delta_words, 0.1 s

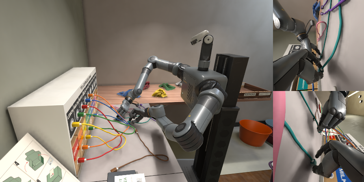R -136 541 957, -68 71 -19, 8 -19 -98, 13, tips 17 26 123, 25 66 125, 6 44 75, -13 41 67. L -39 526 866, -75 63 -22, 43 20 -88, 1, tips 16 -34 123, 25 -60 124, 6 -45 64, -14 -43 56. Base. Camera 567, 0 33 94, 100 -1 0

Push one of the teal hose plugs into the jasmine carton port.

R left 2 down 8 near 1 tipaway 0 open 1t500500500i500500500m500500500r500500500 L right 0 tipaway 0 close 1t505483495i499516493m500500500r500500500 B500500500
